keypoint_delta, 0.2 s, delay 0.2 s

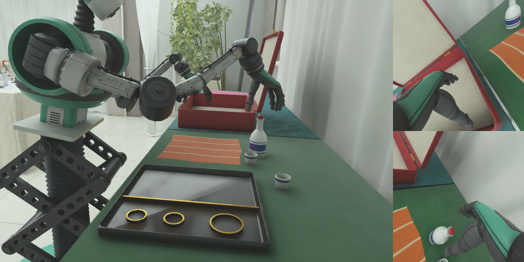R 233 175 948, -1 100 0, 90 1 43, 92, tips 15 -7 124, 21 100 125, 4 101 125, -12 101 122, -28 100 104. L 9 225 1317, 0 100 0, -100 0 1, 96, tips 15 12 123, 21 -106 124, 4 -106 125, -13 -107 122, -28 -104 102. Base. Camera 351, 1 27 96, 100 -4 0

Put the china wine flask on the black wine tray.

R501543498533500515468499484t500519500i500481500m500480500r500480500l501486505 L500500500 B500500500
